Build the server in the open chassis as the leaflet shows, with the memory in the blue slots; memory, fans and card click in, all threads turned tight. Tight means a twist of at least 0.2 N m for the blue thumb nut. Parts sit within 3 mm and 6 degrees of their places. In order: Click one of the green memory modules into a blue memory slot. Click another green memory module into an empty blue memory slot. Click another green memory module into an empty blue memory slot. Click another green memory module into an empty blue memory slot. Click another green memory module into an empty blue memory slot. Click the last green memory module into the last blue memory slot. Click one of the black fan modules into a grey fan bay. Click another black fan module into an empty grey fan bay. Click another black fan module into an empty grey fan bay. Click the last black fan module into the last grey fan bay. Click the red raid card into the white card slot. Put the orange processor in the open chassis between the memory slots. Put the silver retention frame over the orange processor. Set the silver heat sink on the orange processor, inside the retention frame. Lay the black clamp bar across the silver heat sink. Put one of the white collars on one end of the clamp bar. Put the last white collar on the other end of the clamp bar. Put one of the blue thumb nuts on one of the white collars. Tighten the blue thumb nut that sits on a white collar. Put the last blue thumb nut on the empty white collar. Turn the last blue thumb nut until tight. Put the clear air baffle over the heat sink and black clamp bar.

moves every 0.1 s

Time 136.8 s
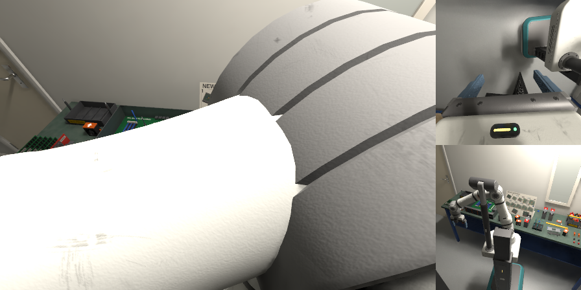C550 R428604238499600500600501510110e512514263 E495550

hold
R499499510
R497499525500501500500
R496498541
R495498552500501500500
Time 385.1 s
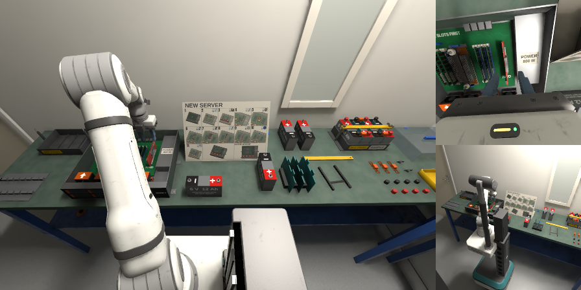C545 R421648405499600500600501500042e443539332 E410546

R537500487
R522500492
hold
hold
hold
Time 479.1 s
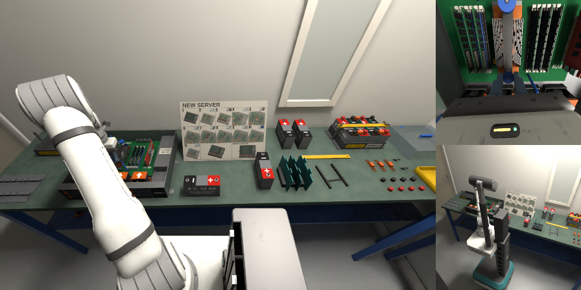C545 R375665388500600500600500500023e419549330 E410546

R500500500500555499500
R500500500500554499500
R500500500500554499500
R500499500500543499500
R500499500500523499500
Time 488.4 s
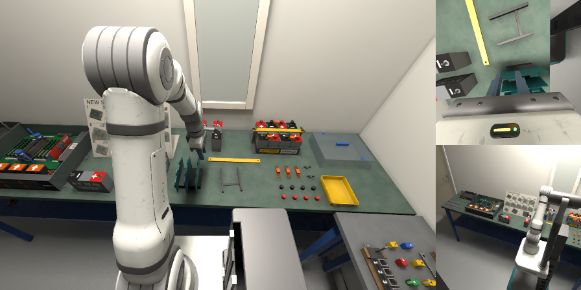C545 R484647381512599499487501401030e470525315 E410546

B448498497
B450498497
B452498497
B454498496
B457498496
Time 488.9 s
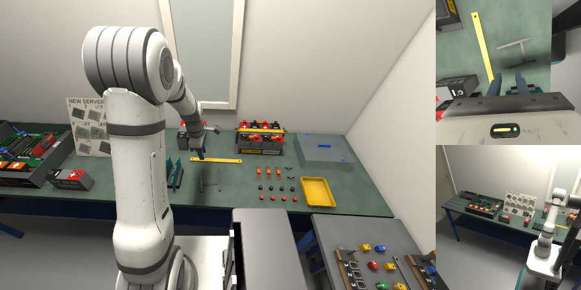C545 R484647381512599499487501401030e470525315 E410546

B460498495
B463498495
B465498495
B469498494
B472498494
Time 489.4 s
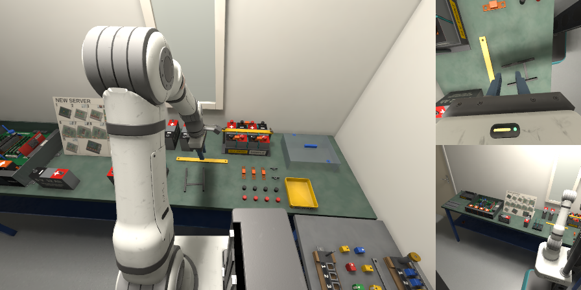C545 R484647381512599499487501401030e469525315 E410546

B475498494
B479498494
B483498495
B486499495
B489499495
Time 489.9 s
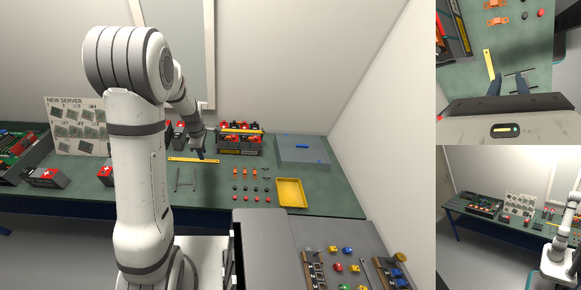C545 R484648381512599499487501401030e470525315 E410546

B493499495
hold
hold
hold
hold
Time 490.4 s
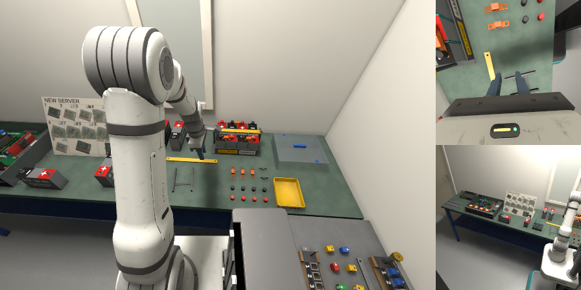C545 R484648381512599499487501401030e470525315 E410546

hold
R515500503 B500500500
R530500507500500499500
R546500511500499499500
R553500513500499498500
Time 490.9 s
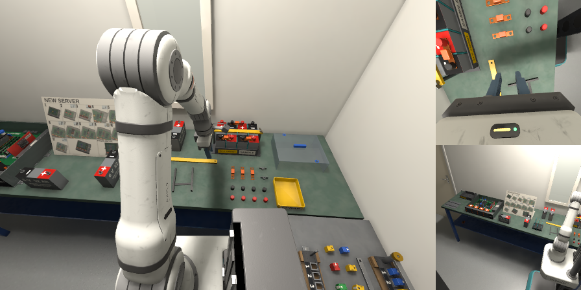C545 R494647383513599499487501401030e474526317 E410546

R557500513
R558500513499499498500
R558500514499499498500
R558500514500499498500
R558500514500499498500
